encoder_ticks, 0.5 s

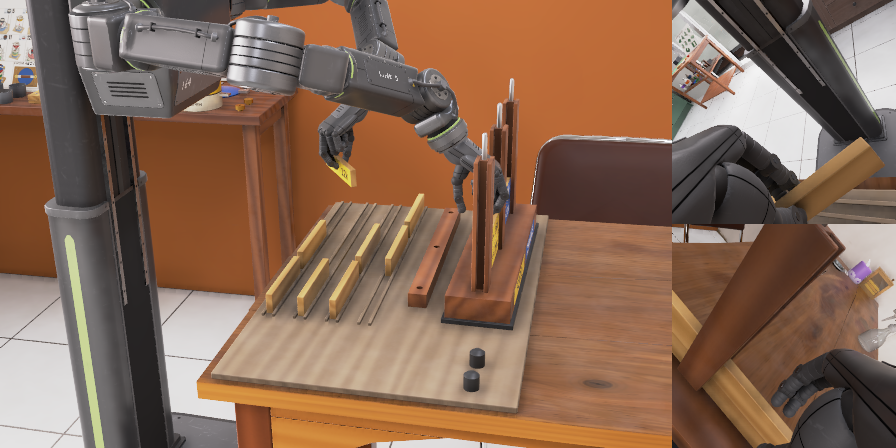R joints 92 23 -112 84 60 -53 67, 614 -65 926, -6 -5 -100, 99 16 -6, 30, tips 13 18 104, 20 61 106, 5 61 105, -8 34 53, -18 33 48. L joints 93 57 -119 123 114 -60 -90, 314 167 907, 6 0 -100, 77 64 4, 6, tips 12 -27 105, 21 -45 106, 5 -46 105, -9 -34 48, -18 -34 43. Torso joints 754. Base. Camera 828 -1475 1479, -28 88 -38, 96 29 -3
3091,2311,774,2999,2734,1449,2805,30,13,18,104,20,61,106,5,61,105,-8,34,53,-18,33,48,3102,2698,697,3446,3343,1371,1023,6,12,-27,105,21,-45,106,5,-46,105,-9,-34,48,-18,-34,43,754,0,0,2048

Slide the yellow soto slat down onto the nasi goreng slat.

3148,2461,743,3209,2788,1576,2565,31,13,17,104,20,61,106,5,61,105,-8,34,55,-18,33,49,3170,2700,708,3482,3311,1527,1328,0,15,-45,98,18,-36,103,4,-39,102,-8,-34,48,-18,-34,43,752,0,0,2048
